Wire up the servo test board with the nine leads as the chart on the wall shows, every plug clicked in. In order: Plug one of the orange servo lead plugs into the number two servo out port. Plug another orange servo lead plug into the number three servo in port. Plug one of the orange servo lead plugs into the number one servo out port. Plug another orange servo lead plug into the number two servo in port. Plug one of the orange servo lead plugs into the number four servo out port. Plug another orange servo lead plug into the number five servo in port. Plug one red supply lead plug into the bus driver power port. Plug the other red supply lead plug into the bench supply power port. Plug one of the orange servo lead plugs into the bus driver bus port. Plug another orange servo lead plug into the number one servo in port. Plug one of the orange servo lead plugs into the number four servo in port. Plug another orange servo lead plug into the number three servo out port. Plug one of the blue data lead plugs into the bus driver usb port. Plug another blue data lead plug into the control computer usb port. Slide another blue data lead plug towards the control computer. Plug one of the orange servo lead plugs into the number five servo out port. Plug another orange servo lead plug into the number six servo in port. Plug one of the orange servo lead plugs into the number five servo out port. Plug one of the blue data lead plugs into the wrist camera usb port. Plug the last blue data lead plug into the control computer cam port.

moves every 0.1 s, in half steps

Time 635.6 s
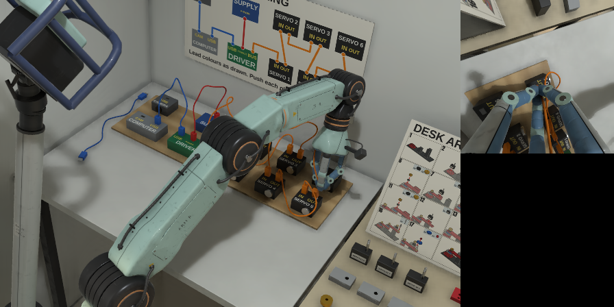C540 R570765540490594469401486490000t500496648i505505649m494504649e509710505

R502498501500504500500
R503494502501506498500
R503492502502510497500
R503490502502512497500
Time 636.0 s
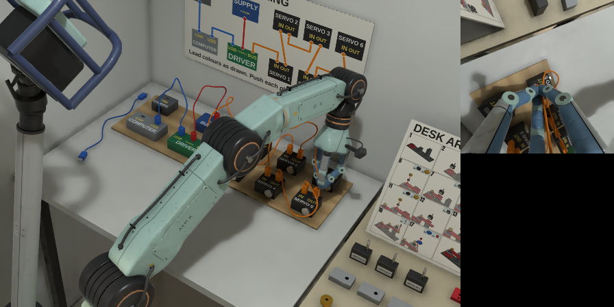C540 R570764541490595470401488495000t500496648i505505649m494504649e510711505

R507488500502514497500
R512488500503518495500
R515488498506522494500
R518488494506524494500
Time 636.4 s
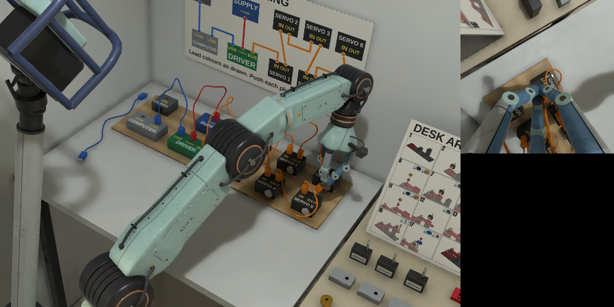C540 R573761540489596475401491509000t500496648i505505649m494504649e511712505

R518490490504526493500
R517492487504528493500
R515494483507528493500
R514496481507530493500
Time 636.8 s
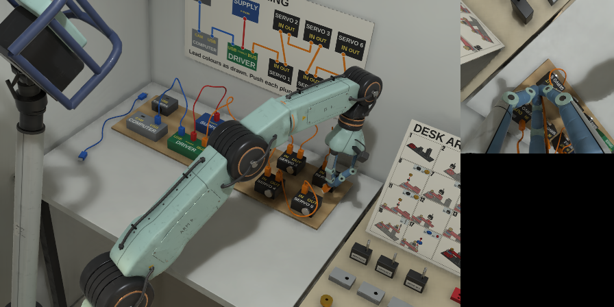C540 R577760537490598481404496529000t500496648i505505649m494504649e513710502

R512498477505532491500
R511498474505532491500
R507498474506532490500
R502500473506532490500
